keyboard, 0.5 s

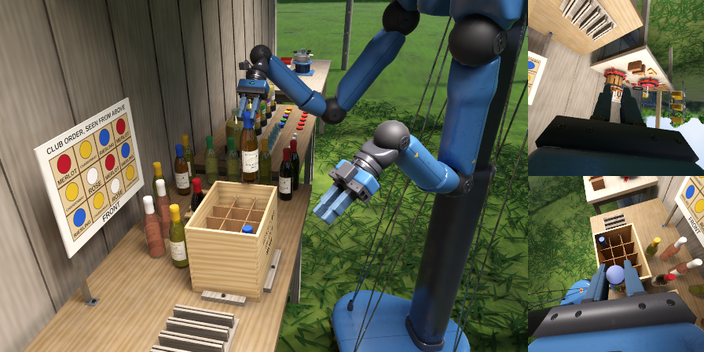R -60 420 1193, -21 71 -67, -95 0 30, 29. L 122 469 699, -68 62 -39, 51 0 -86, 20. Base. Camera 922, -1 47 88, 100 2 0

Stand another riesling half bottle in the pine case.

R> a21 f3 s42 q4 x12
